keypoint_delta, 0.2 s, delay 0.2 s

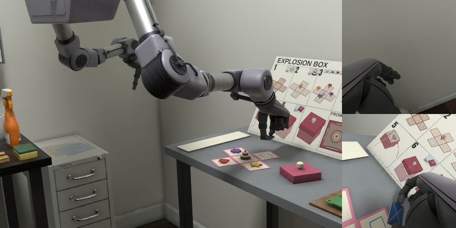R 284 426 1366, 0 100 -1, 62 1 78, 19, tips 15 22 108, 23 68 110, 5 45 65, -12 42 58, -28 39 52. L -147 372 2131, 0 100 0, -73 0 -68, 96, tips 15 12 123, 26 -105 124, 5 -106 125, -16 -106 122, -40 -102 103. Base. Camera 478, -1 24 97, 100 5 0

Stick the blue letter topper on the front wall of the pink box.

R491507492523500508474499495t501503499i499495498m500500500r500500500l500500500 L500500500500500500500500500 B500500500
